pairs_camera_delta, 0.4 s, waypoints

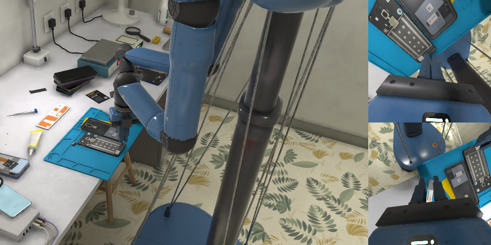R -202 -45 1612, 10 98 19, -49 22 -85, 22. L -217 54 1468, -13 80 59, 93 -11 35, 7. Base. Camera 989, 13 -80 -59

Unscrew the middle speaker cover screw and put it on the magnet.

R: position x=-1 y=+4 z=+3 | L: position x=-1 y=+4 z=+3 grip=-6 | base forward=+0 left=+0 turn_left=+0.0
